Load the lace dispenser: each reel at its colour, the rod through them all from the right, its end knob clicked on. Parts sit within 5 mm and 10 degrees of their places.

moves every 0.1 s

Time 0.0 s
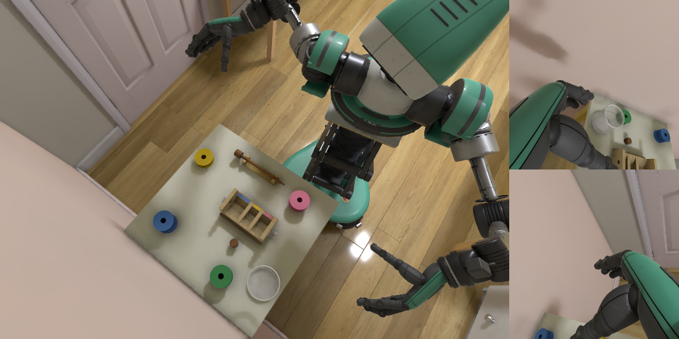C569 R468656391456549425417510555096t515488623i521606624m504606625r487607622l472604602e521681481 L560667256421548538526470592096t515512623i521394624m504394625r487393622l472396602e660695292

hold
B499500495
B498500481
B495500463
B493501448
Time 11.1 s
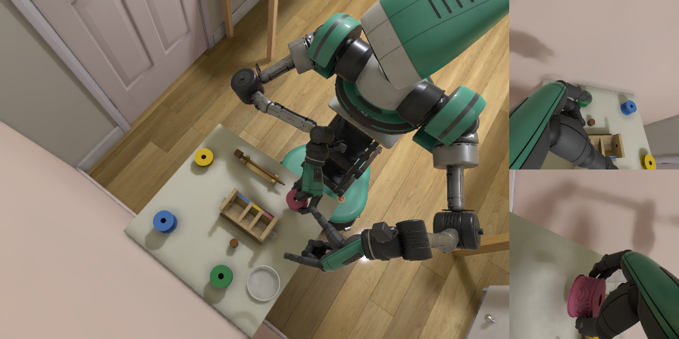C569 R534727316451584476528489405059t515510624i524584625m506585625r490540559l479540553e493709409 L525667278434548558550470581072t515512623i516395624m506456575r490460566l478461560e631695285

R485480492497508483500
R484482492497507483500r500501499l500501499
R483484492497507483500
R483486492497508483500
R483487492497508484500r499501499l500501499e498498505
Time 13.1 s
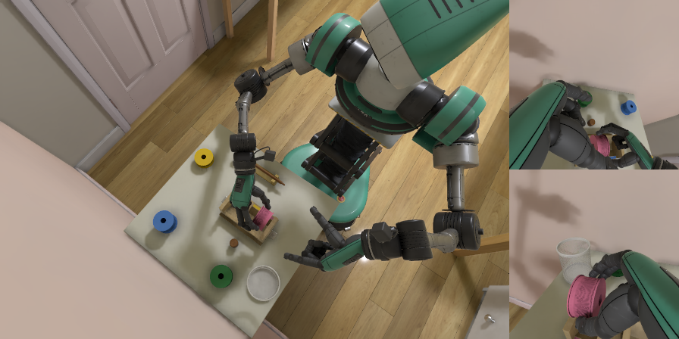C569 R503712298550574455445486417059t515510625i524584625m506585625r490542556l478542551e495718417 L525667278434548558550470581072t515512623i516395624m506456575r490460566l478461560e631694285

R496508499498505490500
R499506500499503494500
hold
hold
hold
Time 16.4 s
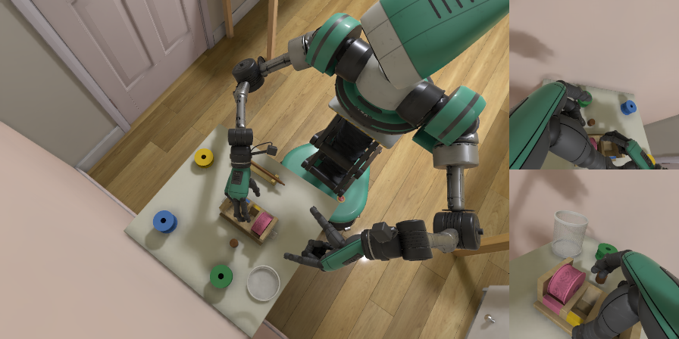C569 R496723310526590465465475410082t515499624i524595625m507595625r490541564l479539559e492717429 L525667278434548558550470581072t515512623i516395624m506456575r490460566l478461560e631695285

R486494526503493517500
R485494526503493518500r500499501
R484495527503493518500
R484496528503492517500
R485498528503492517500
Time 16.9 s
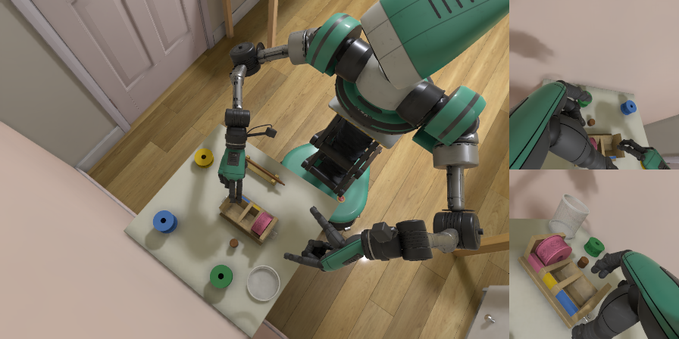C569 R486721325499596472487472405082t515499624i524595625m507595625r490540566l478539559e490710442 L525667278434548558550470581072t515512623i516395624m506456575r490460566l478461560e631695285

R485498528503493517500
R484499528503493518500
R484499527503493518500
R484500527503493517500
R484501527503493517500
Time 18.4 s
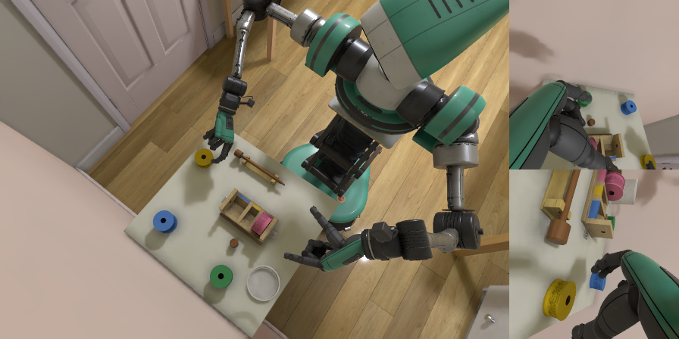C569 R462726359430565470540500408082t515499624i524595625m507595625r490540566l478539559e500682477 L525667278434548558550470581072t515512623i516395624m506456575r490460566l478461560e631695285

hold
hold
hold
R497506499
R495513498499501499500
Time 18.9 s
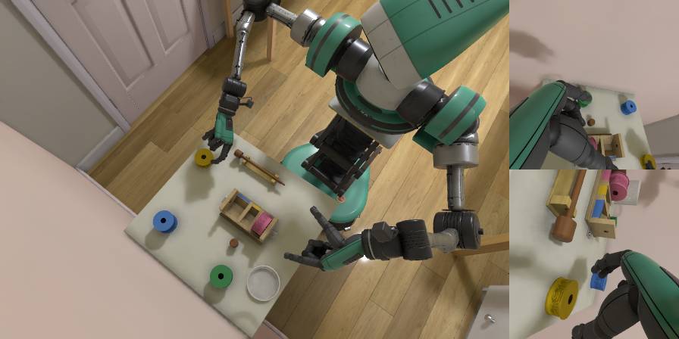C569 R461727360430564470540501408082t515499624i524595625m507595625r490540566l478539559e500682477 L525667278434548558550470581072t515512623i516395624m506456575r490460566l478461560e631694285

R493520498
R492523498
R493519498
R495514498
R496510498
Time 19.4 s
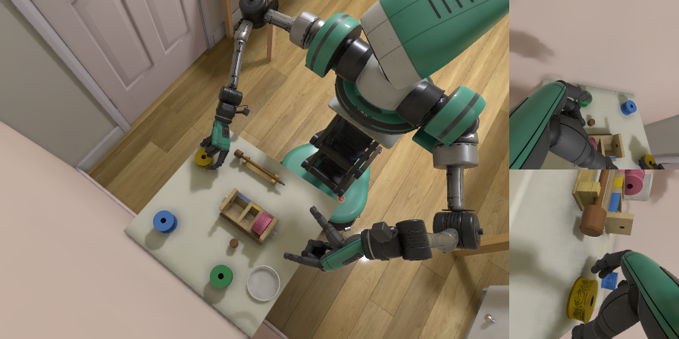C569 R458737358430565470540500408082t515499624i524595625m507595625r490540566l478539559e498688474 L525667278434548558550470581072t515512623i516395624m506456575r490460566l478461560e631695285

R497507499
R499503500
hold
hold
Rt500505500i500494500m500495500
Rt500511500i500488500m500489500
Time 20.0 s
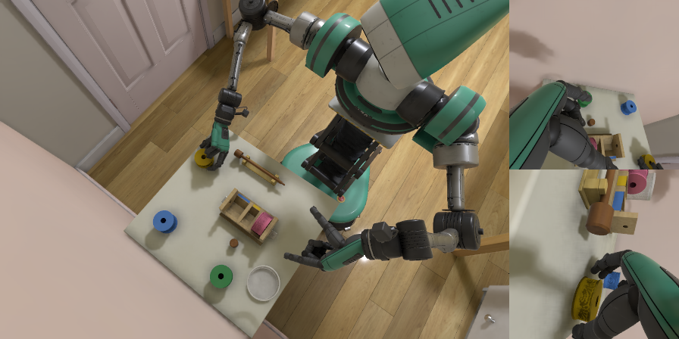C569 R457739358430565470540500408076t515501625i524591625m507592625r490540566l478539559e498689474 L525667278434548558550470581072t515512623i516395624m506456575r490460566l478461560e631695285

Rt500512500i500488500m500488500
Rt500511500i500489500m500488500
Rt500498500i500495500m499500500
Rt500504500i500499500m500499499
Rt500514500i499497500m500496499r500501498l501501498
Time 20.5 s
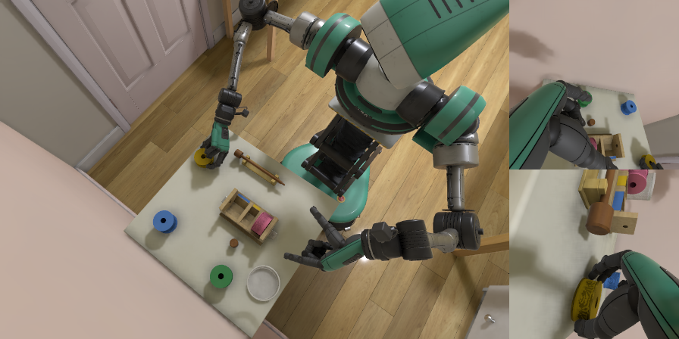C569 R457739358430565470540500408061t515507625i524582625m506585625r490540566l478539559e498689474 L525667278434548558550470581072t515512623i516395624m506456575r490460566l478461560e631695285

Rt501522498i499493499m500491498r500500497
R500498499500501498500t501521498i499491500m500490499r500500497l501501497
R500493499499502495500t501520497i499489499m500488498r500500497
R502488496498503492500r500500497l500500498
R504483492497505488500r500500497l500500498
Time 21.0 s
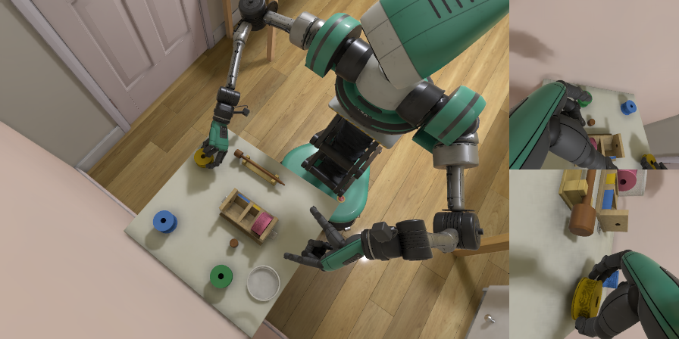C569 R458736357435570471536495407058t515510624i523581625m506584625r490540561l479540555e498689473 L525667278434548558550470581072t515512623i516395624m506456575r490460566l478461560e631695285

R507481487496506485500t501521498r500500497l500500498
R509480484496506484500
R511480482496507483500r500501497l500501498
R513481480496507483500e492512484
R514483479496506484500
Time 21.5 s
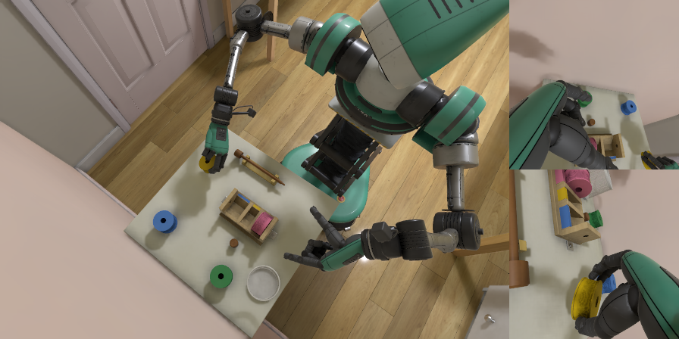C569 R464726347456585472520479404058t515510625i523581625m506584625r490541557l478541552e494695467 L525667278434548558550470581072t515512623i516395624m506456575r490460566l478461560e631695285

R514483478495506484500r500501499l500501499
R514484478495507484500
R514485477496507484500
R515485477496506484500r499501499l500500499
R515486476496506484500
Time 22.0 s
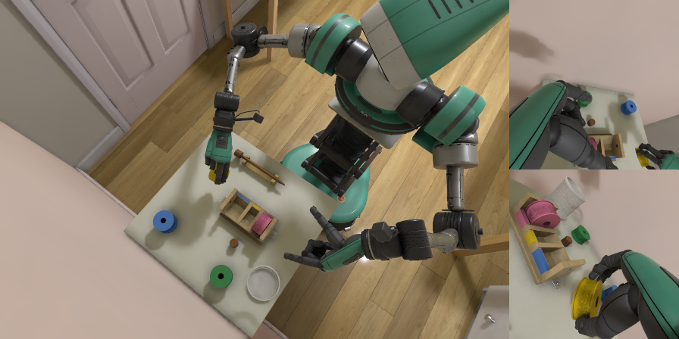C569 R473718335480593469500469405058t515510625i523581625m506584625r490542556l478542551e491703454 L525667278434548558550470581072t515512623i516395624m506456575r490460566l478461560e631695285

R515487476496506483500
R515488477495506483500
R515489477495507484500
R515490477496507484500
R515491478496506484500
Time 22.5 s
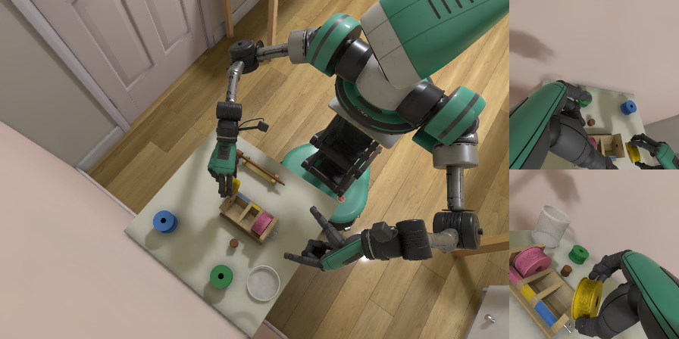C569 R482712322505593463478465409058t515510625i523581625m506584625r490542556l478542551e489708441 L525667278434548558550470581072t515512623i516395624m506456575r490460566l478461560e631695285

R515492478496506484500
R514494479496507484500
R513496480495507484500
R512498481495506484500
R512499482496506484500
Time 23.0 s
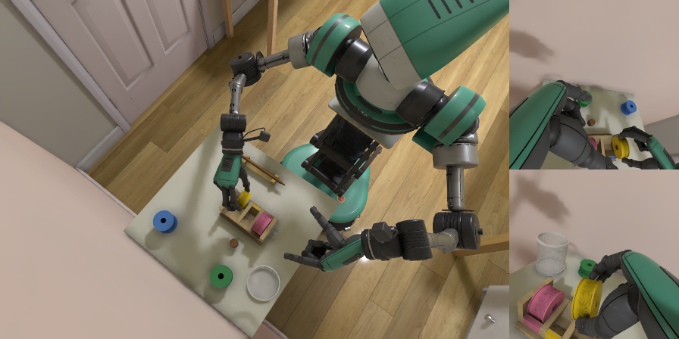C569 R490710310528584454457468415058t515510625i523581625m506584625r490542556l478542551e490713431 L525667278434548558550470581072t515512623i516395624m506456575r490460566l478461560e631695285

R510502485496506484500
R508506488496506484500e505508495
R506508492497506487500
R503508497498504491500
R501506499498502495500
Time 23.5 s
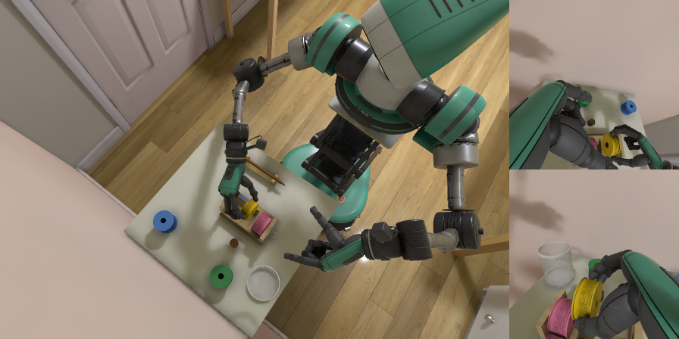C569 R494713305542574447443476422058t515510625i523581625m506584625r490542556l478542551e493717428 L525667278434548558550470581072t515512623i516395624m506456575r490460566l478461560e631694285

R500502500499501498500
hold
hold
R501507500
R501514499501500501500
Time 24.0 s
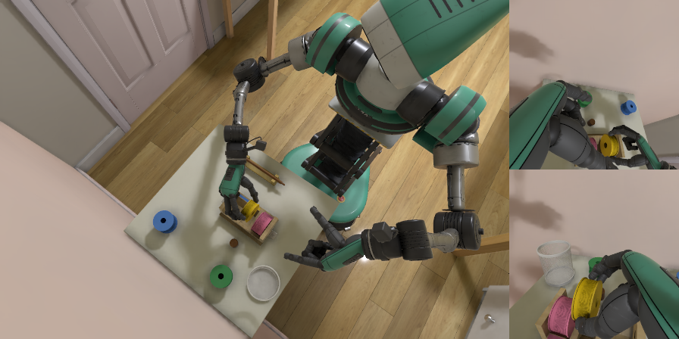C569 R494714305542573446442476422058t515510625i523581625m506584625r490542556l478542551e493719429 L525667278434548558550470581072t515512623i516395624m506456575r490460566l478461560e631694285

R501520500
R501522500
R500520500
R500517500
R501513500501500501500
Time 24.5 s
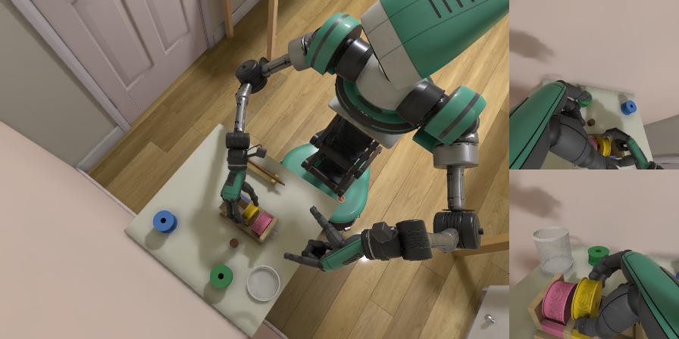C569 R494726305542574447442477422058t515510625i523581625m506584625r490542556l478542551e495722430 L525667278434548558550470581072t515512623i516395624m506456575r490460566l478461560e631694285

R501510500502500502500
R501507500502500503500
R502506500502500503500
hold
hold
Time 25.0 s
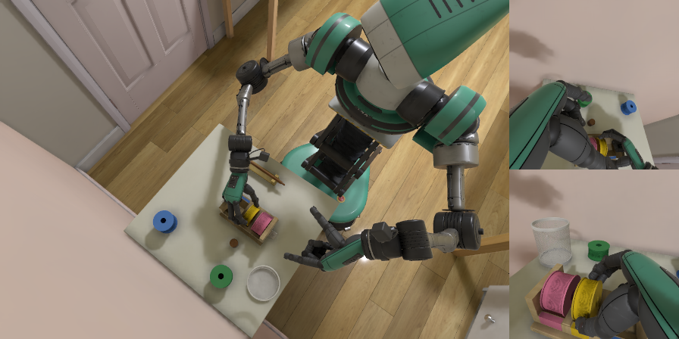C569 R495729305539577449443477421058t515510625i523581625m506584625r490542556l478542551e496723430 L525667278434548558550470581072t515512623i516395624m506456575r490460566l478461560e631694285

R500500500
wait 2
R500499500
Rt501511500i500495500m499495500
R500500500t501500500i500500501m500499500
R500501500t500499500i500501500m500501500
Rt500499500i500501500m500502500
Rt499499500i500502500m500502500
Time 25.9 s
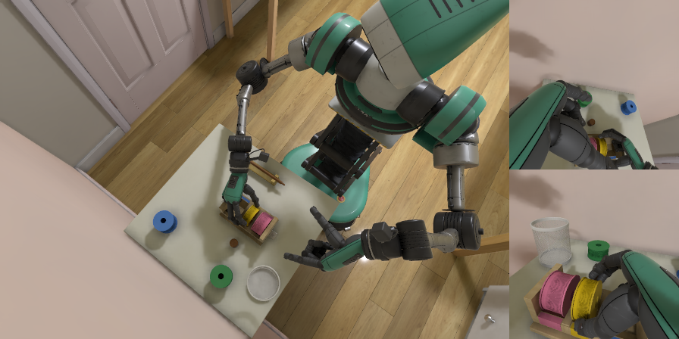C569 R495729305539577449443477421062t516507625i524583626m506586625r490542556l478542551e496723430 L525667278434548558550470581072t515512623i516395624m506456575r490460566l478461560e631694285

Rt500498500i500503500m500502500
R500494500501499502500t500493500i500510500m500507500r500500503l501499503
R500485500501498505500t500492500i500510500m500509500r500499503l500499503
R497477499502498509500m500506500r500498507l501498506
R493473499504497513500r500500504l500499504
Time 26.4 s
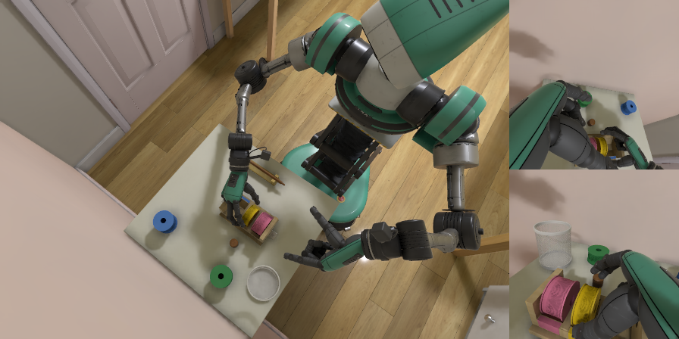C569 R494724305534580451447474420080t515499625i524594626m506595626r490541560l478540554e494720428 L525667278434548558550470581072t515512623i516395624m506456575r490460566l478461560e631694285

R488474498505496515500r500500504l500500503
R485479498506495516500l500500502
R482485498506495517500r500500502
R480489499505496517500r500500502
R479493499505496517500l501500501
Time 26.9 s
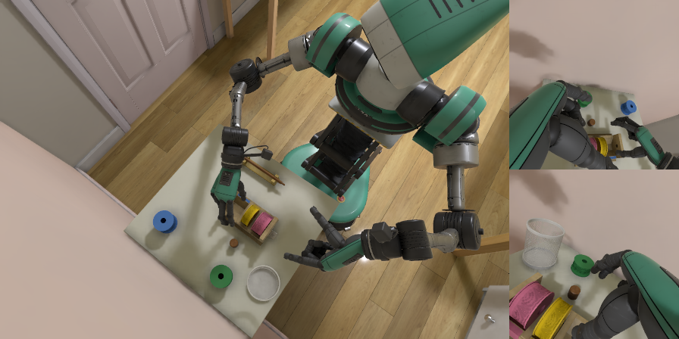C569 R484714304511592462462469413081t515498625i524595626m506595626r490541564l478540558e490711422 L525667278434548558550470581072t515512623i516395624m506456575r490460566l478461560e631694285

R478495498505495518500
R478498498506495518500r500499501
R477500498506496517500l500499501
R477502498505496517500
R476503498505495517500
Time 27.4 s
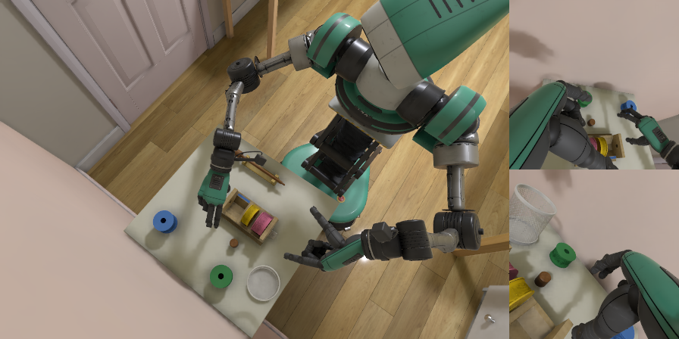C569 R471714303483594471481468407081t515498625i524595626m506595626r490540566l478539560e489706418 L525667278434548558550470581072t515512623i516395624m506456575r490460566l478461560e631694285

R476504499505495517500l501500500
R476506499505496517500
R477507499505496518500
R477508499505496518500
R477509498505495517500
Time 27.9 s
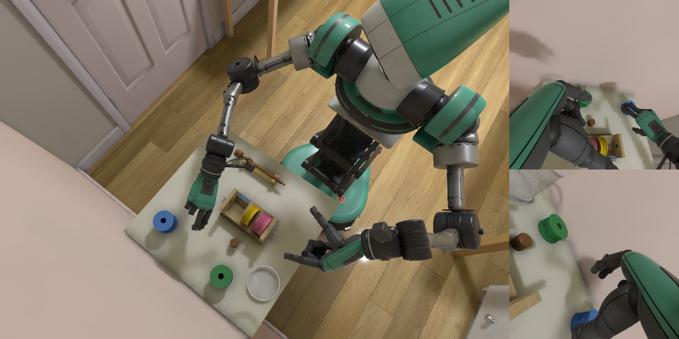C569 R457717302456587478499475403081t515498625i524595626m506595626r490540566l479539560e489704416 L525667278434548558550470581072t515512623i516395624m506456575r490460566l478461560e631694285

R477509498505495517500
R478509499506496517500
R479510499506496517500
R480510499505495517500
R482510499505495518500
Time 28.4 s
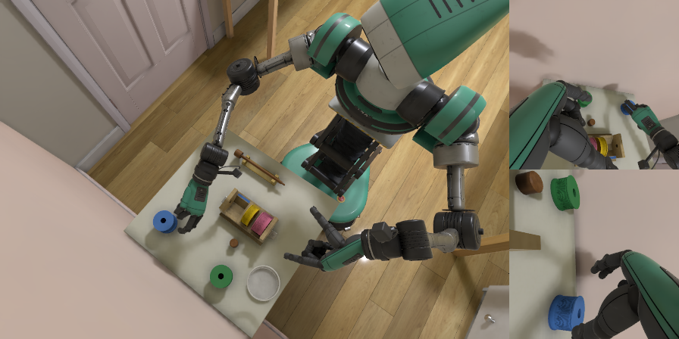C569 R445721302434573481512485402081t515498625i524595626m506595626r490540566l479539560e489703415 L525667278434548558550470581072t515512623i516395624m506456575r490460566l478461560e631694285

R484509500505496517500e499499501
R488508500505496516500
R491505500504496514500
R496502500503497510500
R499501500502498506500
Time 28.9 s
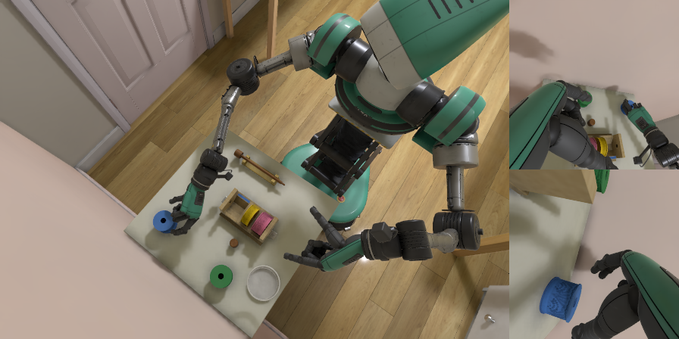C569 R437725301417553481522499402081t515498625i524595626m506595626r490540566l479539560e489704415 L525667278434548558550470581072t515512623i516395624m506456575r490460566l478461560e631695285

R500500500
hold
hold
R497505500
R493512499499501500500
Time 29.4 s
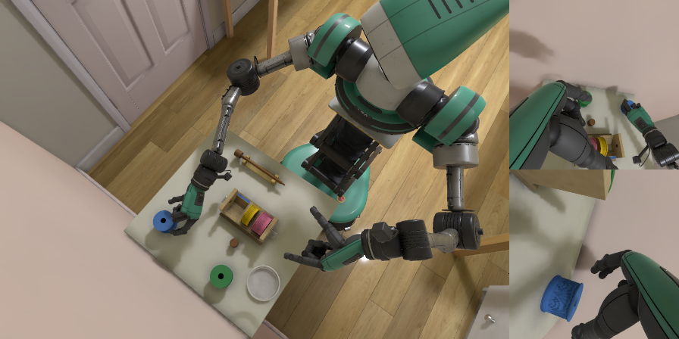C569 R435726301416550480523501403081t515498625i524595626m506595626r490540566l479539560e489704415 L525667278434548558550470581072t515512623i516395624m506456575r490460566l478461560e631695285

R490518499
R489520499499500499500
R490517499
R493512499
R496509499
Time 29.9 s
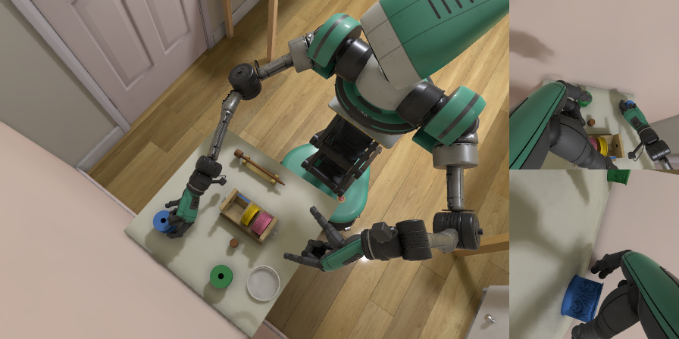C569 R431735300416551480523499403081t515498625i524595626m506595626r490540566l479539560e491707413 L525667278434548558550470581072t515512623i516395624m506456575r490460566l478461560e631695285

R497507499
hold
hold
hold
Rt500504500i500497500m500495500
Rt500510500i500491500m500489500
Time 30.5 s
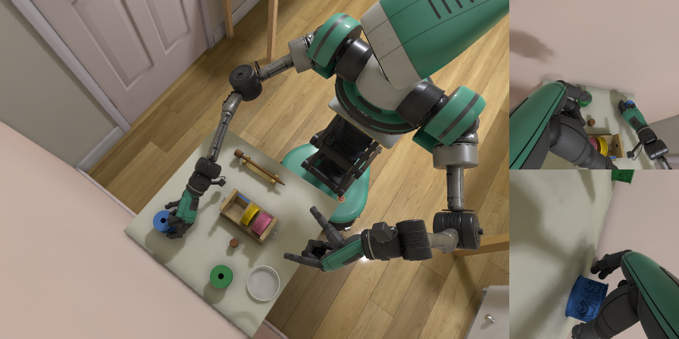C569 R430736300416551480523499403077t516501625i524593626m506592626r490540566l479539560e491707412 L525667278434548558550470581072t515512623i516395624m506456575r490460566l478461560e631695285

Rt500511500i500491500m500488500
Rt500510500i500491500m500488500
Rt500509500i500491500m500495500
Rt500505500i500501500m500498499r500500499l500500499
Rt500512499i499500499m500494498r500500497l500500498
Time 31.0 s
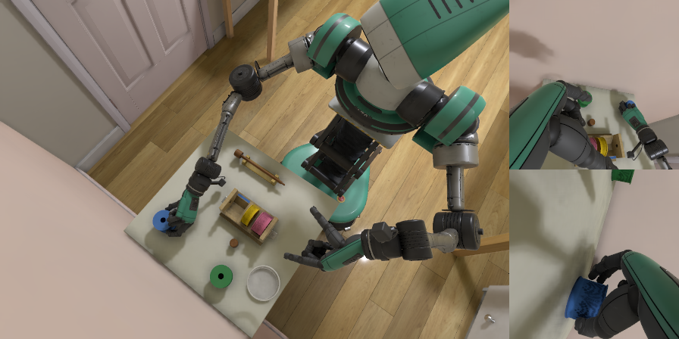C569 R430736300416551480523499403060t516509625i524583626m506584626r490540565l479539559e491707412 L525667278434548558550470581072t515512623i516395624m506456575r490460566l478461560e631695285

Rt501519498i499496499m500490497l501500497
R500497500500501499500t500517499m500489498r500500497
R501493501499501496500t500520497i500491499m500484497r500500497l501501497
R504487501497502491500t500520497
R508481502495504487500r500500497l500500498
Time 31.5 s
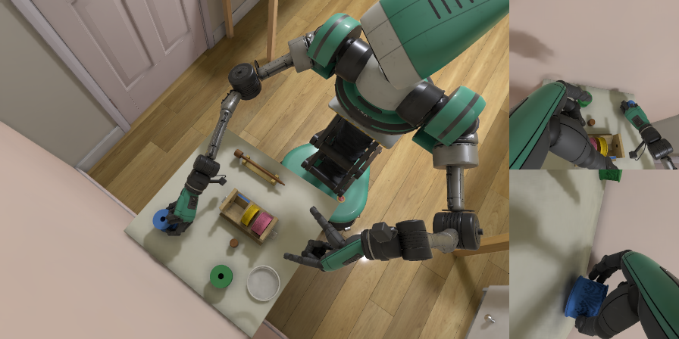C569 R431733300421558481520494402056t516511625i524581625m506583625r490540561l479540555e491706412 L525667278434548558550470581072t515512623i516395624m506456575r490460566l478461560e631695285

R513478503494505484500t500521497r500501497l500500498
R516478505494506483500
R519479505495506483500r500501497l500501498
R520481505495506483500
R521482505494506482500
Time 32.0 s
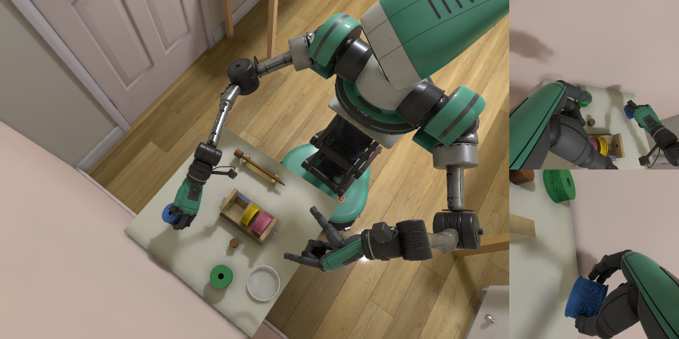C569 R440724303438576481507481402056t516511625i524580625m507583625r490541557l478540552e489703415 L525667278434548558550470581072t515512623i516395624m506456575r490460566l478461560e631695285

R523482506494505482500r500501499l500501499
R524483506494505483500e497496508
R523484506494506483500
R523485506494506483500r500502499
R524486506494505483500
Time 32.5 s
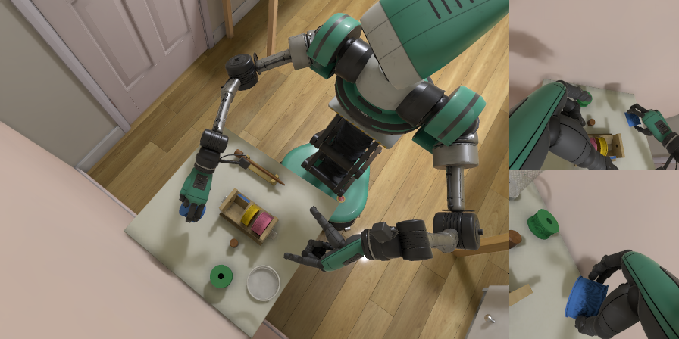C569 R456715306466591476487470406056t516511625i524580625m506583625r490543556l478541551e488703419 L525667278434548558550470581072t515512623i516395624m506456575r490460566l478461560e631695285

R524487507494505482500
R524488507495505482500
R523490507495505483500
R523491506494505483500
R523492506494505483500
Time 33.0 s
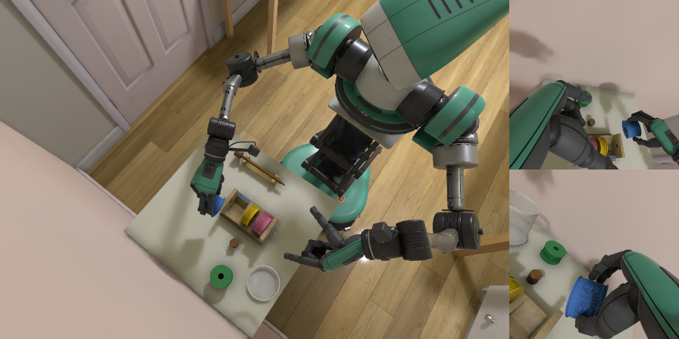C569 R468710309491595469469468411056t516511625i524580625m506583625r490543556l478541551e488705424 L525667278434548558550470581072t515512623i516395624m506456575r490460566l478461560e631695285

R522494506494505483500
R520495506494506482500
R519498506495506482500e501504511
R517502505495505483500
R513505505494504484500
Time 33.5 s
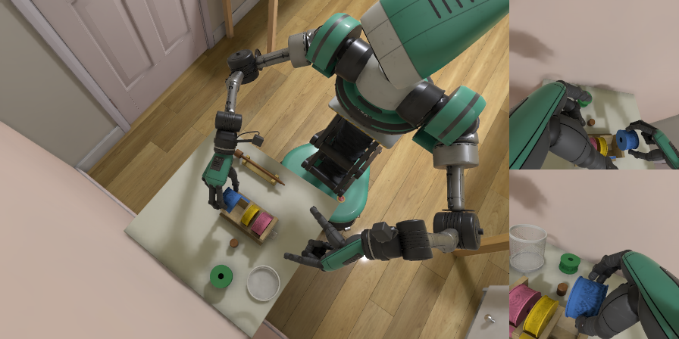C569 R480708312517589459450472418056t516511625i524580625m506583625r490543556l478541551e488708429 L525667278434548558550470581072t515512623i516395624m506456575r490460566l478461560e631694285

R509508504495504486500
R505508502497503490500
R502505501498502494500
R501503500
R500500500
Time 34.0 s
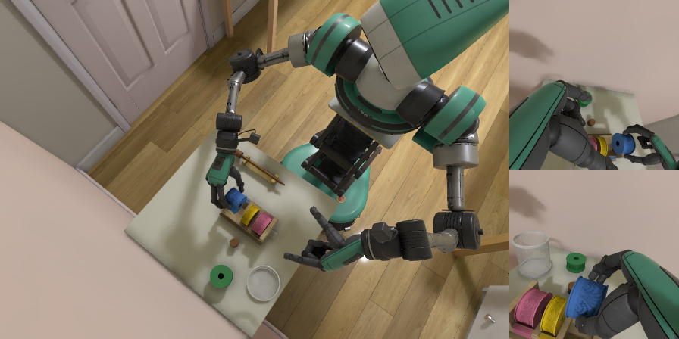C569 R483711313530583452442476422056t516511625i524580625m506583625r490543556l478541551e490711433 L525667278434548558550470581072t515512623i516395624m506456575r490460566l478461560e631695285

hold
hold
R502507500501499501500
R504515500501498501500
R503520501
R501522501
